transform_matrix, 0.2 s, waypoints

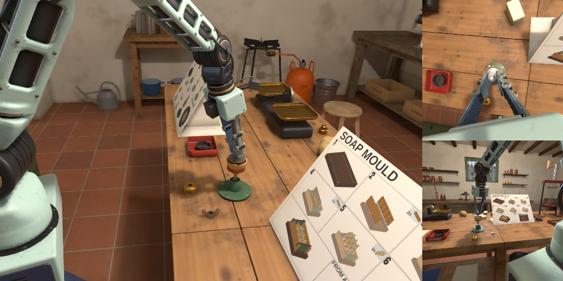R 552 106 150, 30 3 -95, 11 -99 0, 21. Camera 180 -560 577, 36 80 -47, 92 -39 3
matrix: 0.948 0.108 0.299 0.552 0.103 -0.994 0.032 0.106 0.300 0.001 -0.954 0.150; gripper: 0.021

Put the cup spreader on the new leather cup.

matrix: 0.948 0.107 0.300 0.552 0.102 -0.994 0.033 0.106 0.302 0.000 -0.953 0.137; gripper: 0.000
